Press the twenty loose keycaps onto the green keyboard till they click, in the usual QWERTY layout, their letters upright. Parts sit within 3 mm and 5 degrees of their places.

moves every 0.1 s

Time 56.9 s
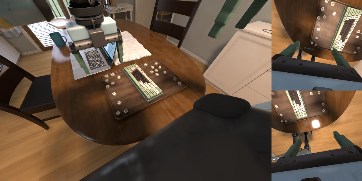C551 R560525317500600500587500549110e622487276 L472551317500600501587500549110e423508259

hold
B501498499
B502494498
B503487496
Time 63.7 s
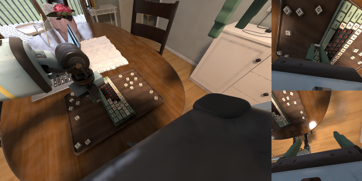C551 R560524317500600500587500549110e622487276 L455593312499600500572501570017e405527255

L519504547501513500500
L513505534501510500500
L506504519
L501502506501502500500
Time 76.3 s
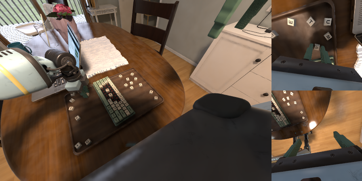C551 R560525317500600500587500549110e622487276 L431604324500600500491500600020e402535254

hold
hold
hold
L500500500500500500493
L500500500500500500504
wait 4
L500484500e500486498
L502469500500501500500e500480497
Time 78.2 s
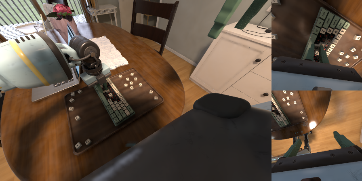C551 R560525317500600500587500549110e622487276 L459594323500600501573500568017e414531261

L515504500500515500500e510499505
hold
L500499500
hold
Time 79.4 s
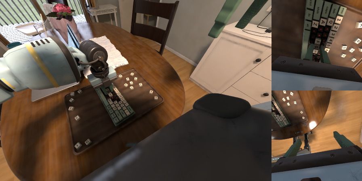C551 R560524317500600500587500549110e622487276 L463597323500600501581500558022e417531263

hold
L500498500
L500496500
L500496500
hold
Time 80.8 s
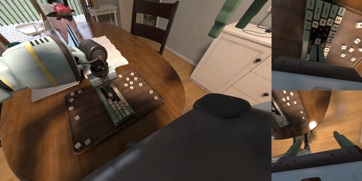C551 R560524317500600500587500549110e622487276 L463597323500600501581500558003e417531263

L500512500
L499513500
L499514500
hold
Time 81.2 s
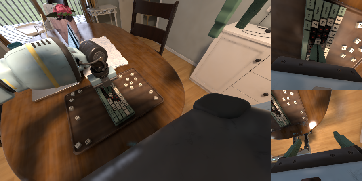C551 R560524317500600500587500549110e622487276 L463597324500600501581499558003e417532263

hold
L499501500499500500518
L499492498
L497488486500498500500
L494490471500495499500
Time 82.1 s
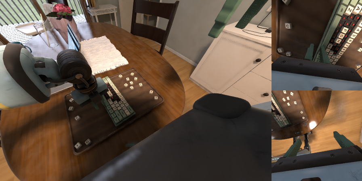C551 R560524317500600500587500549110e622487276 L458593298500600501573499568021e399526250

L485503433499490500500e466492464
L485506435499491500500e471495465
L488511446499493500500e478502472
L491512461499495500500
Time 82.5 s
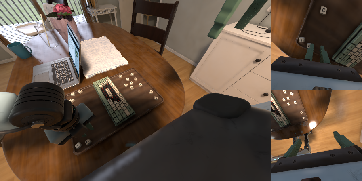C551 R560525317500600500587500549110e622487276 L452596271501600501564499577021e386525236

L496508480499497500500
L499503493
hold
hold
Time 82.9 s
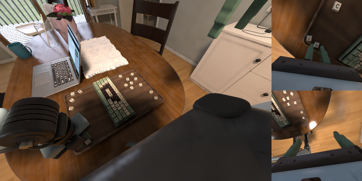C551 R560525317500600500587500549110e622487276 L451598266501600501562499578021e384526233

L500507501
L499513501
L499514500
L500511500
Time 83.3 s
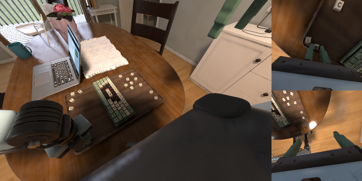C551 R560525317500600500587500549110e622487276 L451602266501600500562499578021e384528234

L500506500500500501500
hold
L500500500
L500500500500500500491
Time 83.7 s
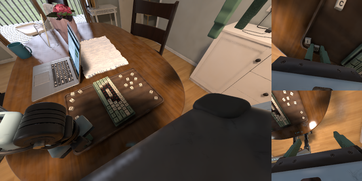C551 R560525317500600500587500549110e622487276 L451604266500600500562500578021e384529234

hold
hold
hold
L500500500500500500493
L500500500500500500504
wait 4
L500488500
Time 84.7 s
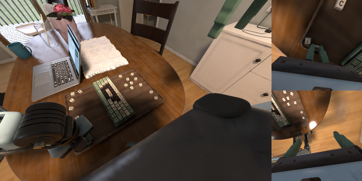C551 R560525317500600500587500549110e622487276 L451604266500600500562500578017e384529234

L501477501500498500500
L507473510500491500500
L513477522500482500500e516483516
L521487537500470500500
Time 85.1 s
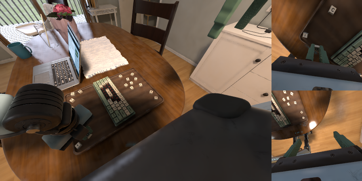C551 R560525317500600500587500549110e622487276 L455593273500600500546500589017e387523237

L528496548501461500500
L531500552501457500500
L531500552501457500500e540500535
L531502553501457500500e543501533
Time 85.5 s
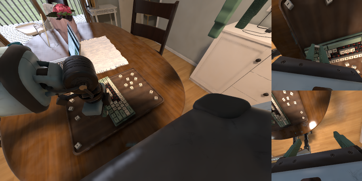C551 R560524317500600500587500549110e622486276 L468592294500600500485500599017e403522252

L529503551501458500500e543503529
L524504542501465500500
L517505530501475500500
L509503516501487500500
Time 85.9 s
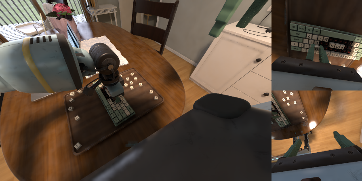C551 R560524317500600500587500549110e622487276 L477594310500600500443500582017e418524262

hold
hold
hold
L500501500500500500500
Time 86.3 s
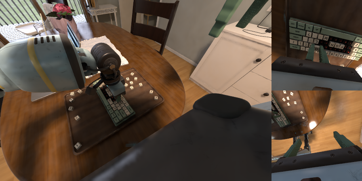C551 R560524317500600500587500549110e622487276 L477594311500600500442499582017e419524263

hold
L500503500
L500505500
L499506500
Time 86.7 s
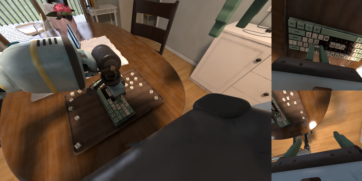C551 R560524317500600500587500549110e622487276 L477595311500600500442499581017e419525263

L499505500500500500510
L500503500500500500505
hold
L502498501
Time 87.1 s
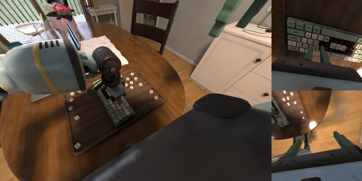C551 R560524317500600500587500549110e622487276 L477597311500600500442499581022e419525263

L503496502
hold
hold
hold
L500500500500500499485
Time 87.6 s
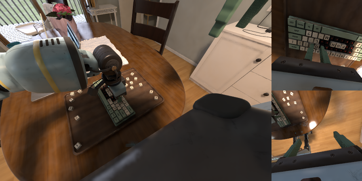C551 R560524317500600500587500549110e622487276 L478596311500600500442499581022e420525263

hold
hold
hold
L500502500
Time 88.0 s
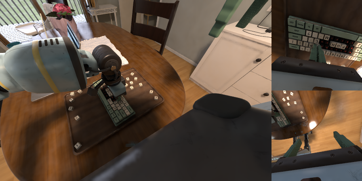C551 R560524317500600500587500549110e622487276 L478596311500600500442500581003e420525263

L500505500
L500508500
L500511500
L500513500
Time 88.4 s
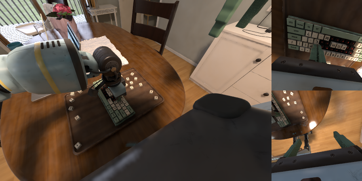C551 R560524317500600500587500549110e622487276 L478597311500600501442500581003e420526264

L500513500
hold
hold
L500502500500500501522
L498492499
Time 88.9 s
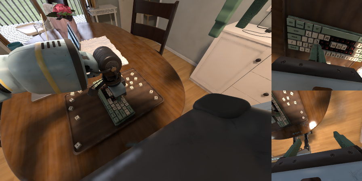C551 R560524317500600500587500549110e622487276 L478597311500600500442500581005e420526264

L485489493500498500500
L469490486500496499500
L449496477500493499500e455490472
L434499471500492500500
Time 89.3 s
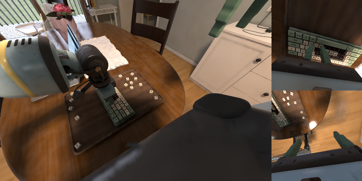C551 R560524317500600500587500549110e622486276 L469593307500600500439500579025e408523256

L428503468500491500500
L430507467499492500500
L443509473500493500500
L460512481500495501500e476505470
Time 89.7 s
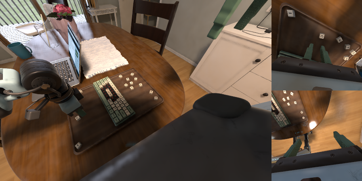C551 R559525317500600500587500549110e622487276 L437597293501600501429500570025e387524237

L479509490e489502485
L493503497499499500500e498498496
Le500500500
hold
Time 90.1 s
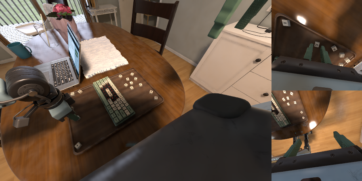C551 R560525317500600499587500549110e622487276 L432598290501600500427500568025e384524233

hold
L500507500
L500513500500499501500
L500514500
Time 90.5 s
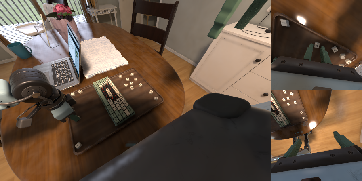C551 R559525317500600500587500549110e622487276 L431600290500600500427500568025e384526233

L500511501500499500500
L499507500
hold
L500500500
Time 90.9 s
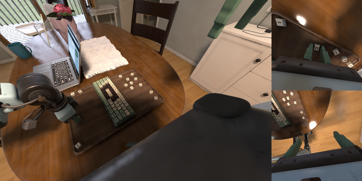C551 R560525317500600500587500549110e622487276 L431604290500600500426500567025e384528234

L500499500500500500487
hold
L500500500
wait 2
L500500500500500500493
L500500500500500500504
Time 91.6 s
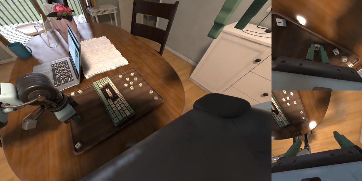C551 R560525317500600500587500549110e622487276 L431604290500600500426500567017e384528234

hold
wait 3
L500488500
L501477501500502500500
L505473507500510500500
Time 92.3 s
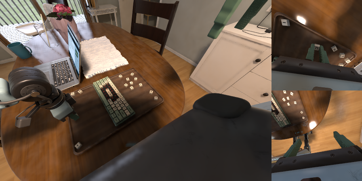C551 R560525317500600500587500549110e622487276 L432598290500600500428500569017e384525233

L510477515500520500500e511489512
L516487524500533500500e517494521
L520495531500543500500e522501528
L522500533500547500500e525507531
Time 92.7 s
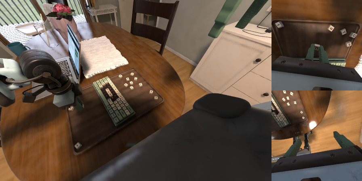C551 R560524317500600500587500549110e622487276 L437593299500600500463500593017e390523241

L523500534500548500500e526507529
L523501534500549499500
L523500534501549499500
L523502533501548500500
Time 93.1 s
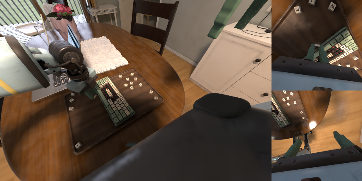C551 R559525317500600500587500549110e622487276 L448593316500600500541500591017e402527253

L521502532501546500500
L517504527501539500500
L512505519500528500500
L507503510500515500500
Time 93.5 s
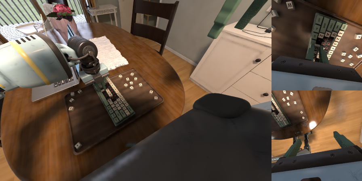C551 R559525317500600500587500549110e622487276 L454595325500600500578500562017e414532261

hold
L500500500501501500500
hold
hold
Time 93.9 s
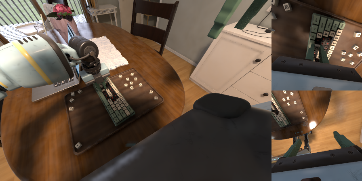C551 R560525317500600500587500549110e622487276 L455595326500600501581500558017e414532262

L500503500
L500506500
L500507500
L500505500500500500510
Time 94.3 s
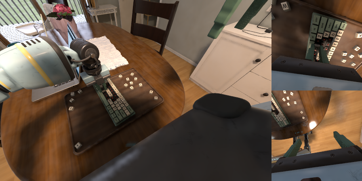C551 R560525317500600500587500549110e622487276 L455597326500600501581500558017e414533262

L500502500500500500505
hold
hold
hold
L500498500
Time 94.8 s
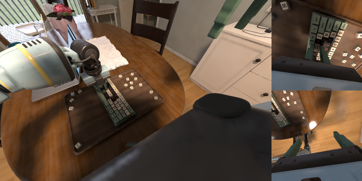C551 R560525317500600500587500549110e622487276 L455597326500600500581500558022e414533262

L500496500
hold
hold
hold
L500500500500500500485
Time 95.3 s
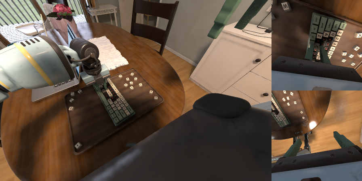C551 R560525317500600500587500549110e622487276 L455596326500600501581500558022e414533262

hold
hold
hold
L500501500
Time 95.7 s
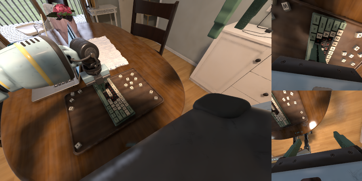C551 R560525317500600500587500549110e622487276 L455596326500600501581500558003e414533262

L500505500
L500508500
L500511500
L500512500
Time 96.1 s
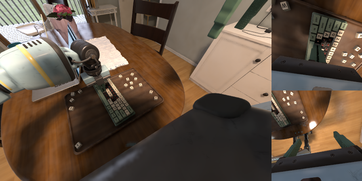C551 R559525317500600500587500549110e622487276 L455598327500600501581500558003e414534262

hold
hold
L500501499499500500522e500497500
L498492498500498500500e497492498
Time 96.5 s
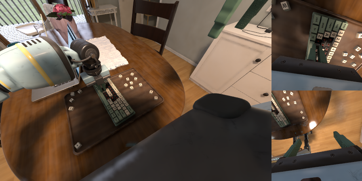C551 R560525317500600500587500549110e622487276 L455597326500600500581500558008e415533262

L489488493500491500500e487490491
L477490484500481500500e476488484
L461496474500468500500e462491474
L450499467500458500500e454493465
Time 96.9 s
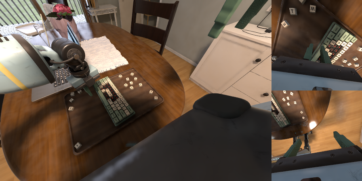C551 R560524317500600500587500549110e622487276 L443594318500600500556500583025e405528255

L446503464500454500500e454495460
L448505465500455500500e460497460
L458511470499464500500e470502467
L469511479500473500500e480503476
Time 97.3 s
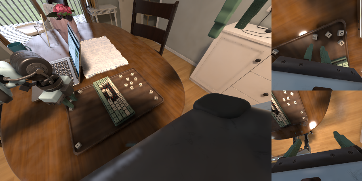C551 R560525317500600500587500549110e622487276 L425596305500600501505499600025e388528239

L484508489500486500500
L495503497500495500500
hold
L500500500
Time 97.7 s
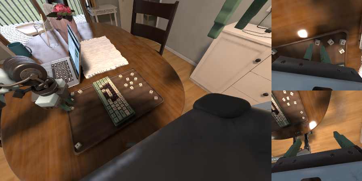C551 R560525317500600500587500549110e622487276 L420598302500600501491499600025e385529236

L500501500
L500507500
L501513500
L500514500
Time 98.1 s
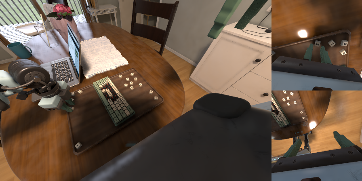C551 R560525317500600500587500549110e622487276 L421601302500600501492499600025e385530236

L500511501
L500506500
hold
hold
